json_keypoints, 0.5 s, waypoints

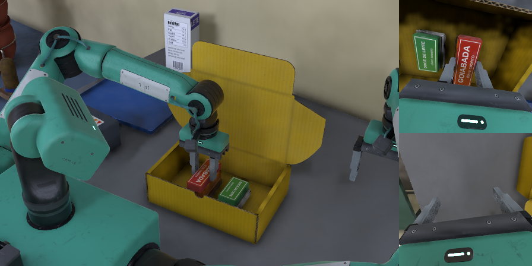R 453 -482 216, 0 0 -100, 0 100 0, 110. L 471 -73 66, 0 -1 -100, 0 100 -1, 39. Base. Camera -353 -522 838, 72 40 -57, 49 -87 0
{"right": {"points": [452.9, -482.2, 336.0, 452.7, -547.0, 215.8, 452.7, -417.0, 216.1]}, "left": {"points": [470.6, -72.1, 186.3, 470.6, -43.1, 66.1, 470.7, -102.4, 66.4]}, "base": [0.0, 0.0, 0.000]}

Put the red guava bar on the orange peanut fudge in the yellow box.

{"right": {"points": [453.0, -482.1, 335.9, 452.8, -546.9, 215.9, 452.7, -416.9, 216.0]}, "left": {"points": [470.6, -72.3, 187.6, 470.6, -35.7, 67.4, 470.7, -110.0, 67.8]}, "base": [0.1, -0.1, 0.000]}
